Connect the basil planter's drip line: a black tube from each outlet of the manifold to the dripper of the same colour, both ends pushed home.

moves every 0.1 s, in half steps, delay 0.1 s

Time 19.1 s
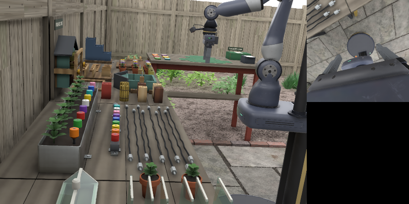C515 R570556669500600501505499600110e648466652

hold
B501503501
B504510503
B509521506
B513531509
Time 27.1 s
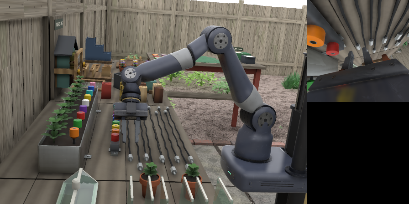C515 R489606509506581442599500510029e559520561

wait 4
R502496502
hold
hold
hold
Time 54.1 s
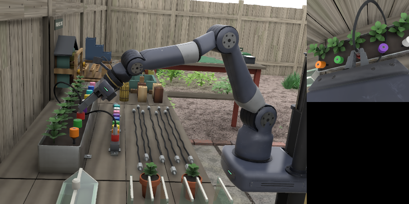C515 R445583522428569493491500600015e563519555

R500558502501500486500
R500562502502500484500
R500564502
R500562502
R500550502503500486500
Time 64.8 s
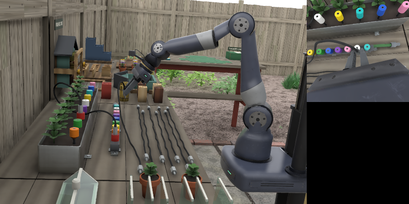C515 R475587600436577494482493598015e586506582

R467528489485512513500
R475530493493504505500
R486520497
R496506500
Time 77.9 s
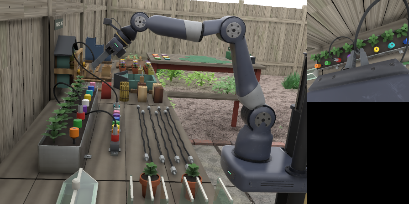C515 R446557563430571493492501600015e572511572

R484572498
R484572498500500500500
R488558499
R492542499
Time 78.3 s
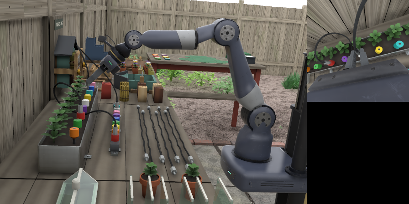C515 R443571563430572493492501600015e568513572

R496522500
R498508500
hold
hold
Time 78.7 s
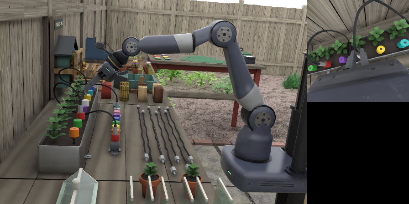C515 R442576562430571493492501600015e566515571

hold
hold
hold
hold
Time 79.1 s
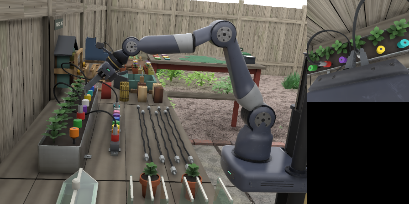C515 R442575562430571493492501600015e566515571

hold
hold
hold
R502504502
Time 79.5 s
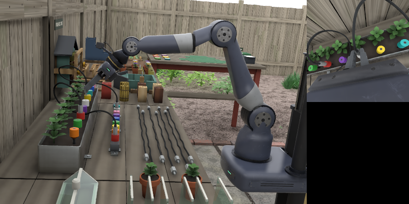C515 R442575562430571493492501600015e566515571

R500510502502500502500
R500512500
R502512500
R502512500
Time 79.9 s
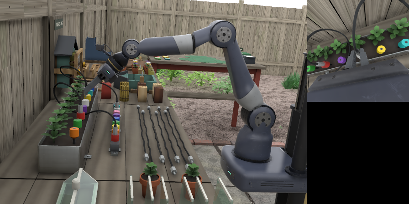C515 R442578562430571494492501600015e566515571

R502510502
R502510502
R502510502
R502512500
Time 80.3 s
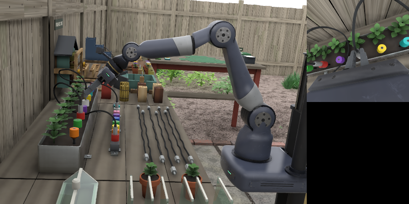C515 R442580562430571493491501600015e565516571

R502514502500500498500
hold
R502512502500500496500
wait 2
R500518502501500494500
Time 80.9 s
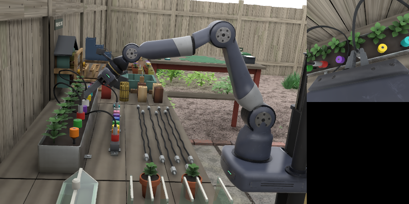C515 R442581562429570493491501600015e565516571

R500526502501500492500
R500532502501500492500
R500538502501500492500
R500544502503500490500
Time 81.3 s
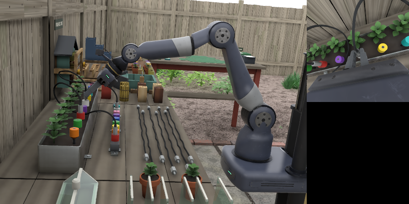C515 R442582562430571493491501600015e564516571

R498552502503500486500
R498560502
R498558504501500486500
R498560504
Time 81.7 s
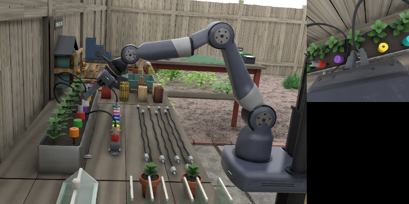C515 R442583562431572493491501600015e563517571

R498558504
R500544504501502488500
R500530504501502492500
R502516504500500496500
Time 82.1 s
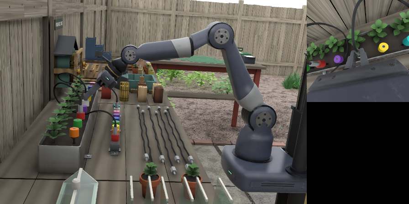C515 R442584562431572493491501600015e563517571

R502502504500500498500
R502496504500500500500
R502492504
R502490504
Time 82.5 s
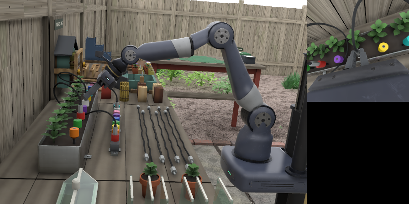C515 R442584562431572493491501600015e564516571

hold
hold
R502494504500502504514
R502498504
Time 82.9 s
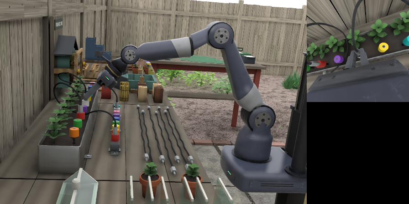C515 R441583562430571493491501600020e564516571

hold
R504500500
R508496501
R514494501
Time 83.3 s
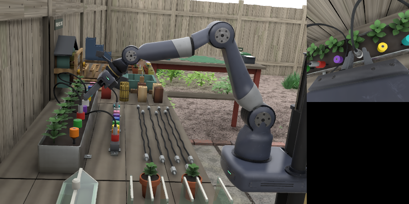C515 R442583563430571493492501600029e564516571

R528486505
R542476506
R556462505
R566448506
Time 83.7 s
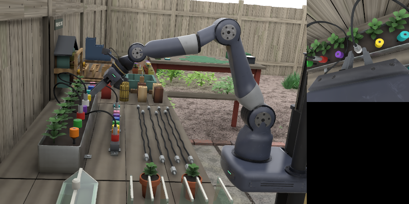C515 R450578563430571493492501600029e573511572

R568424507
R564410504498502498500
R567426490489512487500
R571454475480522474500
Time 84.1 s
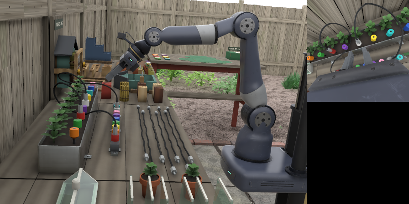C515 R463563564431572493494503600029e586506573

R566484466475528467500
R558508463473530467500
R552520461473530467500
R552522461473530465500
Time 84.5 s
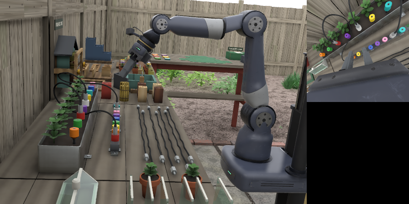C515 R478561555450586491521523595029e592504571

R550524461471530465500
R548526460471530465500
R544528460473528467500
R540530460473528467500
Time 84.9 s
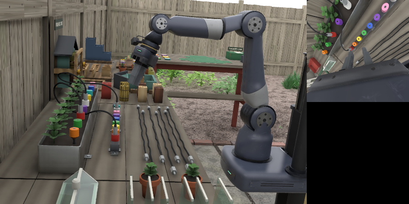C515 R488567546469593481548533581029e590505571

R538532460471530465500
R534534461473530467500
R530540461473528467500
R526542460471528467500
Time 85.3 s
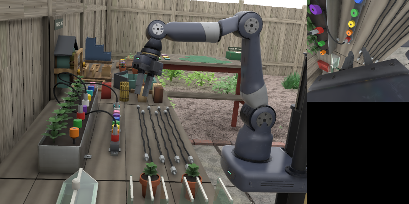C515 R495574538485594468571533563029e588506570

R520544462473530467500
R518548460473530465500
R516550459471530467500
R514548461471530469500
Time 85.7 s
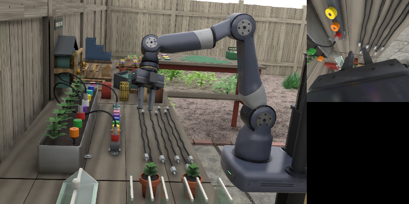C515 R500586528500586448591521535029e580508569

R514550461473528467500
R512552461475528469500
R510556463478522476500
R507556465486516483500
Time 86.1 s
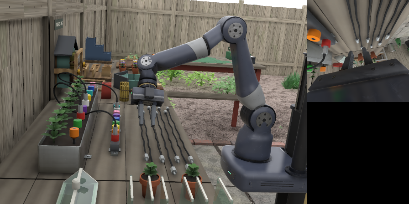C515 R502598519506574433599504513029e572512569

R505544474493508491500
R504528484496504498500
R503514494
hold
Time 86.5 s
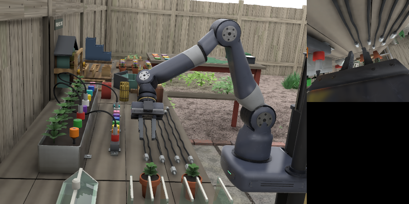C515 R503605515506571430600500508029e568514567

hold
hold
R499508486500498500500
R497520470
R496528459
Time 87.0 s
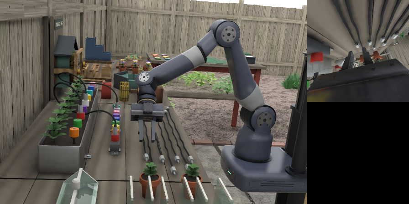C515 R502608511506571430600500509029e566515565

R496530459500498500500
R499530472
R499524486
R492512495
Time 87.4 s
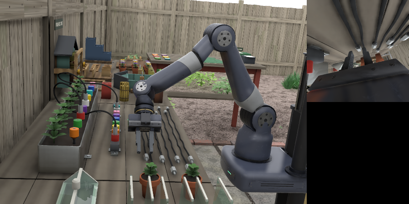C515 R502614505507571430599500510029e562518562

R486504499
R492504499
R498506500
R500504502
